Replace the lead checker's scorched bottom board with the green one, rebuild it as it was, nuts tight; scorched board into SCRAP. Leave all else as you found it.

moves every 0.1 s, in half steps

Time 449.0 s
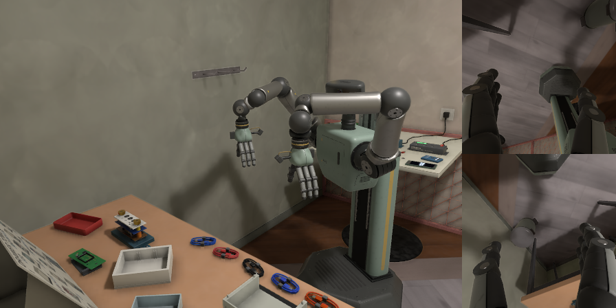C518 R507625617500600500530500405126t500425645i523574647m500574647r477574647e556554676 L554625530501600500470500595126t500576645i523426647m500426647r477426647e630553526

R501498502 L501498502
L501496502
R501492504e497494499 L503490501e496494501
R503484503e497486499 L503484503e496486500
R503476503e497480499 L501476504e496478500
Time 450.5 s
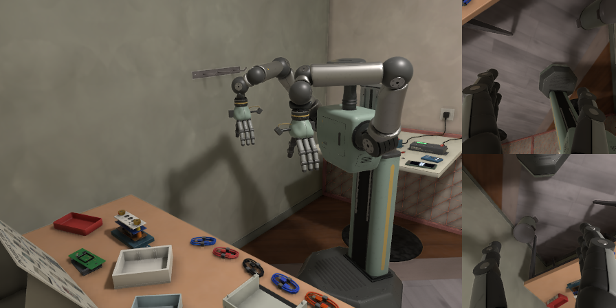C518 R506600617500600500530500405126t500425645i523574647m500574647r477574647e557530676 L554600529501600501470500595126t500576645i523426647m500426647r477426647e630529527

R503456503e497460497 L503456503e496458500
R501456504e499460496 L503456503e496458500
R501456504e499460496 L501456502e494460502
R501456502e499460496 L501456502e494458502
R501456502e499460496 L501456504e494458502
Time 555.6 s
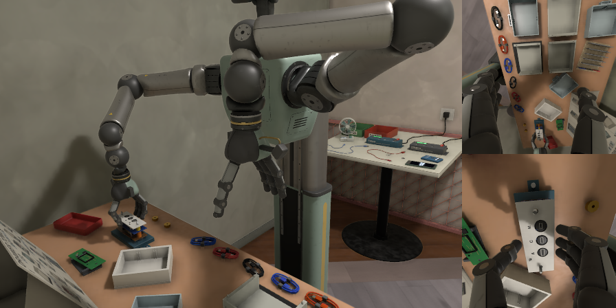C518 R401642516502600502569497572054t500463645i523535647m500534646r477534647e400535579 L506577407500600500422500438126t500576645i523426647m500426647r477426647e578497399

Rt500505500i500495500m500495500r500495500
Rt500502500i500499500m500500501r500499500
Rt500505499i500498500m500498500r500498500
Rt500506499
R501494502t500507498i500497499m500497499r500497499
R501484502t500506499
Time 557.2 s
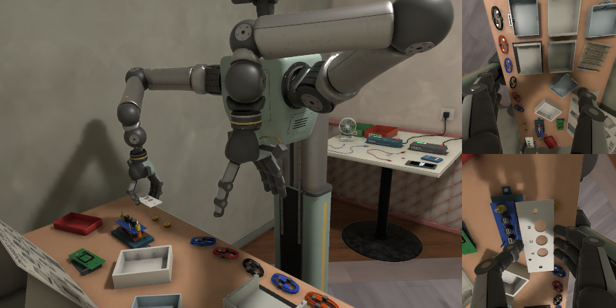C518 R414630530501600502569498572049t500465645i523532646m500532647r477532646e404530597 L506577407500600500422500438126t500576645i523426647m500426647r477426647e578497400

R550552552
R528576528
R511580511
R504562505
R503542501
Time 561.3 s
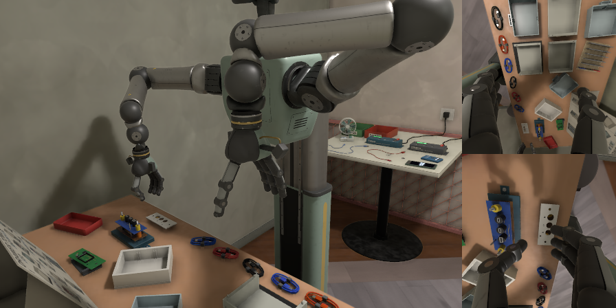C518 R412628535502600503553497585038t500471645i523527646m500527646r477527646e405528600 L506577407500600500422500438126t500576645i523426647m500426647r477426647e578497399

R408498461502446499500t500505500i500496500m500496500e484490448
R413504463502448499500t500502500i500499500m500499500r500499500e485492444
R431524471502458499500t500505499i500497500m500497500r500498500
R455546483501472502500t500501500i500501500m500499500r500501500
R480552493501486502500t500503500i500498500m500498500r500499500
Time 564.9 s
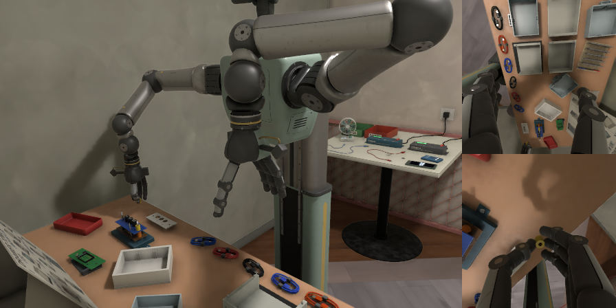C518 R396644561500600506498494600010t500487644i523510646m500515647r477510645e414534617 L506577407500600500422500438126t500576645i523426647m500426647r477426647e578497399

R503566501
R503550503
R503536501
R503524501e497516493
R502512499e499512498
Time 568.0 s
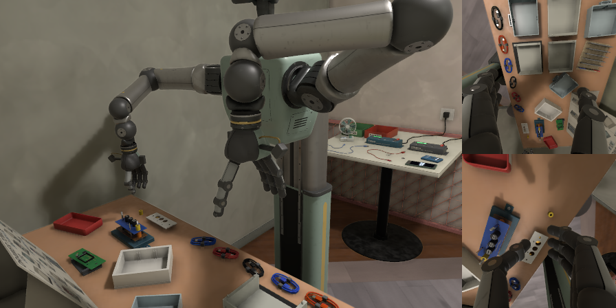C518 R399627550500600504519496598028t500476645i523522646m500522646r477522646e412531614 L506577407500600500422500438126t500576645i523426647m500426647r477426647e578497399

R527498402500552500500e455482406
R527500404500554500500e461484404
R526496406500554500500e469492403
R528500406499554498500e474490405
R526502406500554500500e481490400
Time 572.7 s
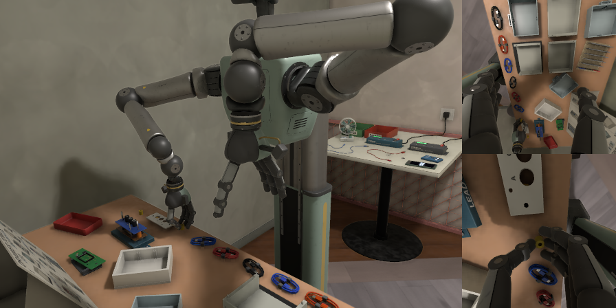C518 R446655522504600504569494572011t500486644i523509645m500515647r477508645e401546567 L506578407500600500422500438126t500576645i523426647m500426647r477426647e578497400

R501526502
R501514502
Rm500492498r500499500
R501500502
hold
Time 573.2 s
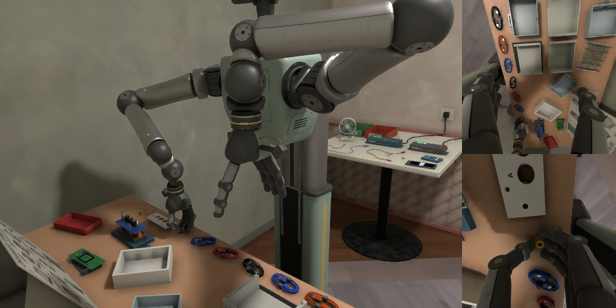C518 R445658522503600504569495572010t500486644i523509645m500514647r477508645e402549567 L506578407500600500422500438126t500576645i523426647m500426647r477426647e578497400

hold
Rt500502499m500496499
Rt500501500m500501500
Rt500499500i500501500r500501500
Rm500501500r500502500
Rt500498500i500502500
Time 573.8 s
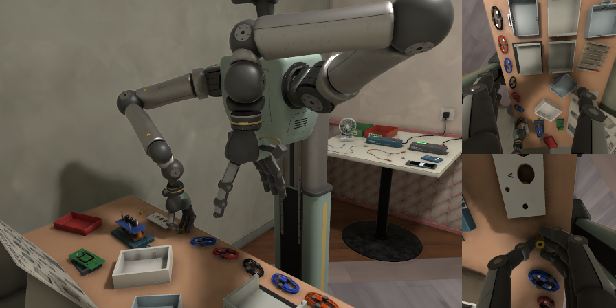C518 R445658522503600504569495572013t500485644i523509645m500516647r477508645e402549567 L506578407500600500422500438126t500576645i523426647m500426647r477426647e578497400

Ri500502500m500501500r500502500
Rt500495500i500506500m500505499r500506500
Rt500491500i500511501m500507499r500512501
Rt500491500i500511501r500513501
Ri500508501m500504500
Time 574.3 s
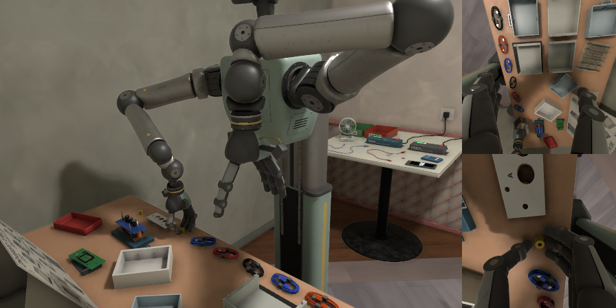C518 R445658522503600504569495572026t500478645i523519646m500522646r477519646e402549567 L506578407500600500422500438126t500576645i523426647m500426647r477426647e578497400

hold
Ri500502500
R501490502
R501472502i500501500
R500454500
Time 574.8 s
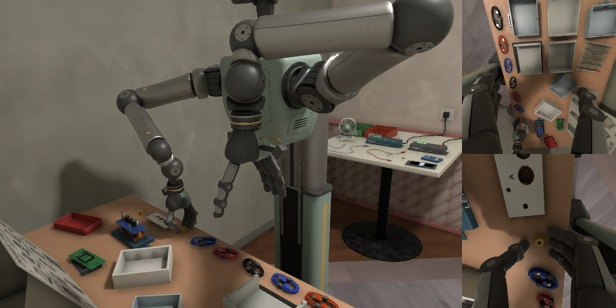C518 R445655522504600504569495572031t500475645i523523646m500523647r477523646e401547567 L506578407500600500422500438126t500576645i523426647m500426647r477426647e578497400

R500438500
R500422500
R500410500
R485412499
R459422499e498436535 Le497500499
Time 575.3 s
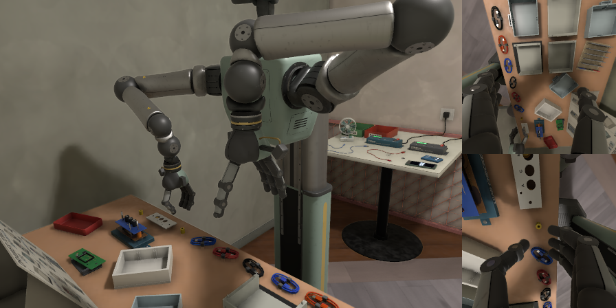C518 R444635521503600504569495572031t500475645i523523646m500523647r477523646e400535571 L506578407500600500422500438126t500576645i523426647m500426647r477426647e578497400

R435444497e502436538
R413472497e503452542
R402494497e504478537
R400500496e503492529
R402500495500500500500e502496516
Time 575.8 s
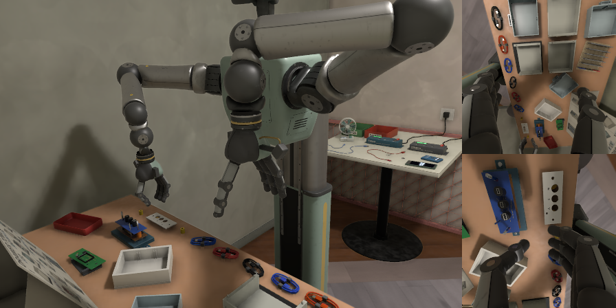C518 R421627520504600504569494572031t500475645i523523646m500523647r477523646e401525581 L506577407500600500422500438126t500576645i523426647m500426647r477426647e578497399

R402500495e501496508
R415514496
R439538498
R463552499
R485552501
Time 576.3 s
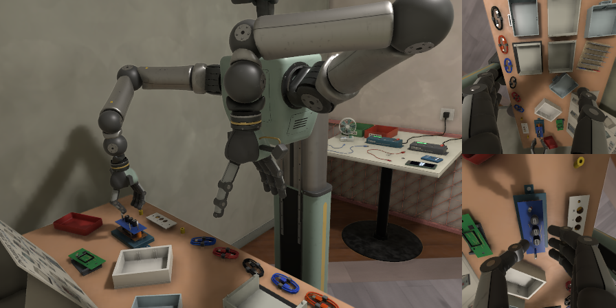C518 R402633519504600504569494572031t500475645i523523646m500523647r477523646e401527580 L506578407500600500422500438126t500576645i523426647m500426647r477426647e578497399

R499546503
R503542503
R503530501
R503514501
hold
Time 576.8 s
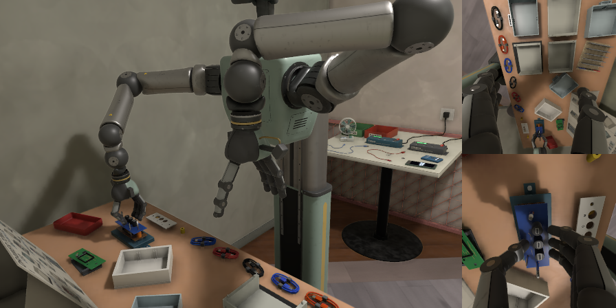C518 R401644519504600504569494572031t500475645i523523646m500523647r477523646e400533578 L506577407500600500422500438126t500576645i523426647m500426647r477426647e578497399

hold
hold
Rt500503500i500497500m500497500r500497500
Rt500506500i500493500m500493500r500494500
Rt500509500i500490500m500490500r500491500
Rt500506500i500495500m500495500r500496500
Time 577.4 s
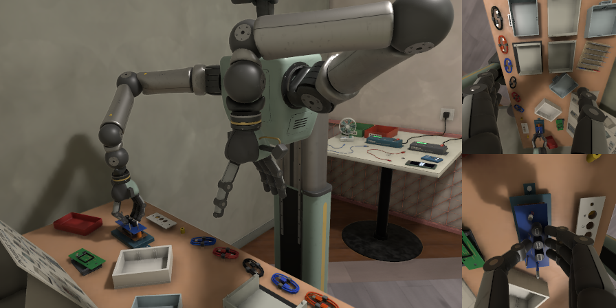C518 R401644519504600504569495572021t500479645i523518647m500518647r477518646e400533578 L506577407500600500422500438126t500576645i523426647m500426647r477426647e578497399

Rt500504500i500495500m500495500r500496500
Rt500504500r500496500
Rt500506498i500496499m500496499r500497499
Rt500514494i500493497m500493497r500494497
Rt500520490i500490495m500490495r500491496
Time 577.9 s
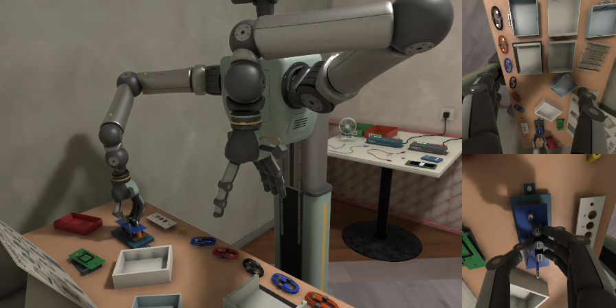C518 R401644519504600504569495572013t500484644i523514646m500514646r477514646e400533578 L506578407500600500422500438126t500576645i523426647m500426647r477426647e578497399

Rt500519491i500491496m500490496
R501488502t500519491i500490496m500489496r500491497
R501470502
R503456501
R502450499
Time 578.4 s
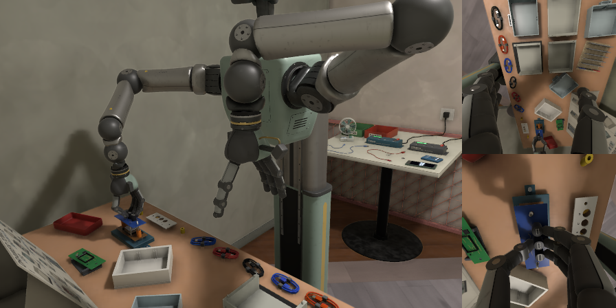C518 R401637519504600504569495572012t500484644i523513646m500514646r477514646e400530580 L506577407500600500422500438126t500576645i523426647m500426647r477426647e578497399

R498444505
R495438515
R482446537
R464468567
R453486589
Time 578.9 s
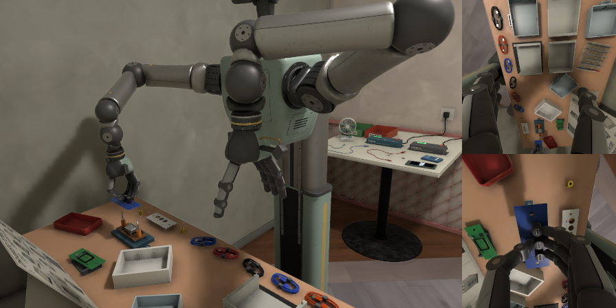C518 R395625529504600504569495572012t500484644i523513646m500514646r477514646e403524591 L506578407500600500422500438126t500576645i523426647m500426647r477426647e578497399

R449494597
R447498597
R450500594
R451498596
R451498596e526502546
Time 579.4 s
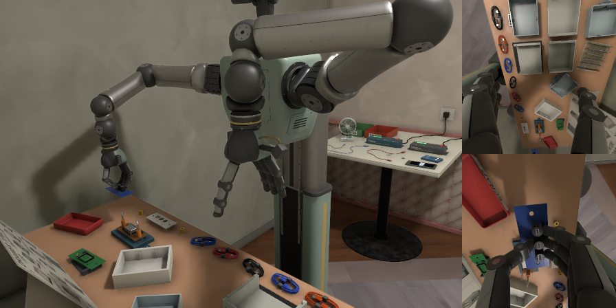C518 R382625552504600504569495572012t500484644i523513646m500514646r477514646e410527611 L506577407500600500422500438126t500576645i523426647m500426647r477426647e578497399

R449498597
R450498592
R453510591
R457532583
R469560563
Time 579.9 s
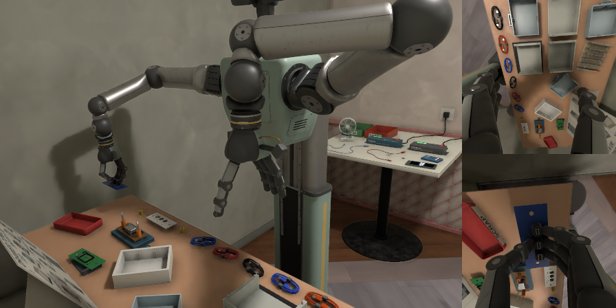C518 R367630579504600503569495572012t500484644i523513646m500514646r477514646e416530620 L506577408500600500422500438126t500576645i523426647m500426647r477426647e578498400

R484586532
R496592512
R503582501
R504566499
R504552500e491530482
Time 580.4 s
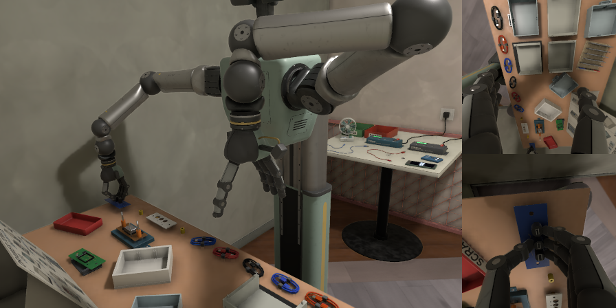C518 R366652581504600504569494572012t500484644i523513646m500514646r477514646e412535614 L506577407500600500422500438126t500576645i523426647m500426647r477426647e578498400

R504538500
R503526503
R500512500
hold
R504498499
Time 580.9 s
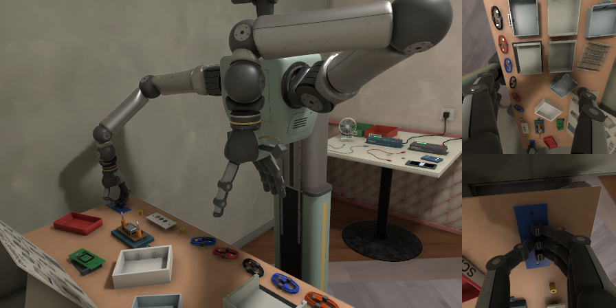C518 R366657581504600504569495572012t500484644i523513646m500514646r477514646e411539613 L506577407500600500422500438126t500576645i523426647m500426647r477426647e578497399

hold
hold
Rt500509496i500495498m500494498r500495498
Rt500501500i500499500m500499500r500499500
Rt500499500i500501500m500501500r500501500
hold
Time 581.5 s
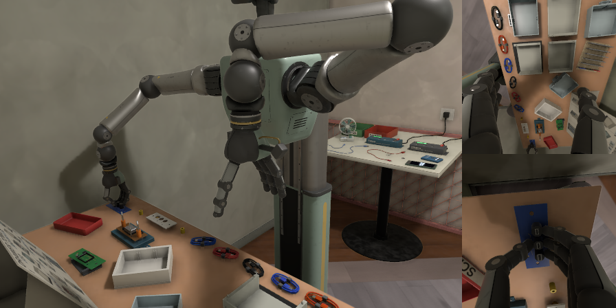C518 R366657581504600504569495572014t500482644i523514646m500514646r477514646e411539613 L506577407500600500422500438126t500576645i523426647m500426647r477426647e578497399

Rt500500499i500501500m500501500r500501500
Rt500500499i500501500m500501500r500502500
Rt500496500i500506500m500506500r500506500
Rt500493500i500507500m500507500r500506500
Rt500494501
Rr500503500
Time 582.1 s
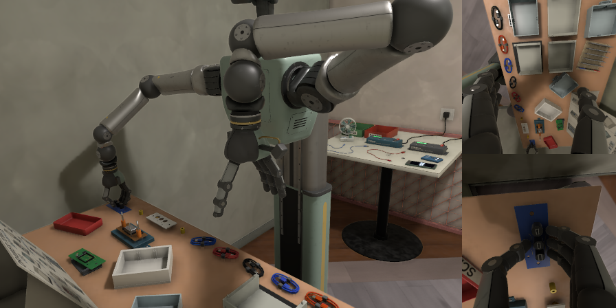C518 R366657581504600504569495572025t500478644i523520646m500520646r477520646e411539613 L506577407500600500422500438126t500576645i523426647m500426647r477426647e578497399

R502488499
R502470499
R502450499
R503434501i500501500
R504418499
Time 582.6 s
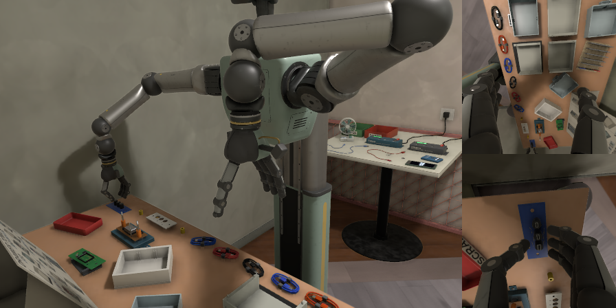C518 R366650581503600504569495572029t500476645i523522646m500522646r477522646e414536617 L506577407500600500422500438126t500576645i523426647m500426647r477426647e578497399

R504404494
R510410475502498499500
R523428448502494499500
R535456424499490498500
R540480410499488498500e476488464
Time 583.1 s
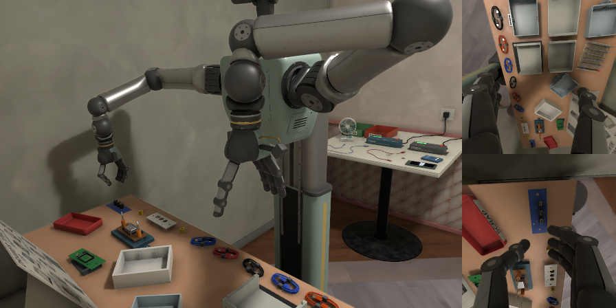C518 R370628571503600504566495575029t500476645i523523646m500522646r477522646e415531619 L506577407500600500422500438126t500576645i523426647m500426647r477426647e578497399

R543496406500486500500e472488451
R543498404500486500500
R543498406500486500500
R545498406500486500500
R545500406499488498500
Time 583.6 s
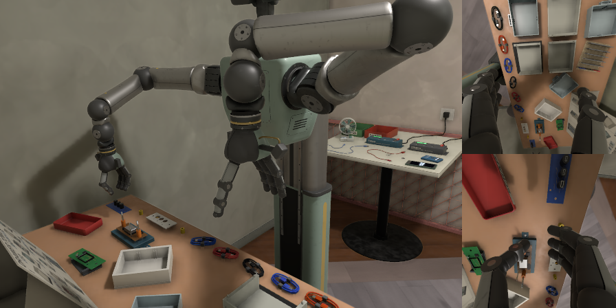C518 R382627546502600505556495583029t500476645i523523646m500522646r477522646e407529605 L506577407500600500422500438126t500576645i523426647m500426647r477426647e578497400

R543500404499488498500e471482419
R539512417498488501500e477482423
R531536437498490501500
R521552464
R507552484
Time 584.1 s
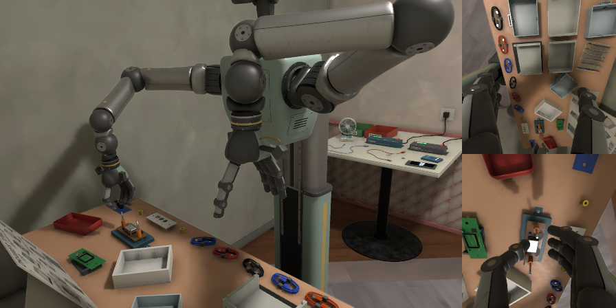C518 R390633526503600505548494588029t500476645i523523646m500522646r477522646e401529587 L506578407500600500422500438126t500576645i523426647m500426647r477426647e578497399

R502548499
R501546504
R501542504
R501542502
R503532501
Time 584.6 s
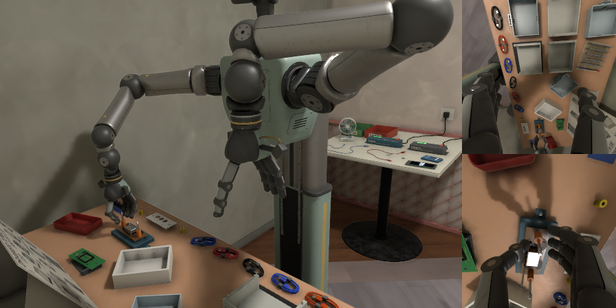C518 R390647526503600505548495588029t500476645i523523646m500522646r477522646e401536583 L506577407500600500422500438126t500576645i523426647m500426647r477426647e578497399

R503514501
hold
hold
hold
Rt500503500i500498500m500497500r500498500
